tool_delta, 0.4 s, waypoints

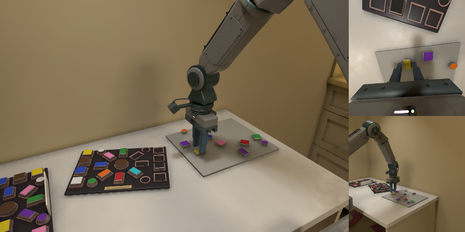R 75 427 647, -1 100 -1, -43 0 90, 28. Base. Camera 469, 0 45 89, 100 1 0

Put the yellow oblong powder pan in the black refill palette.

R495501502500500499500 B500500501
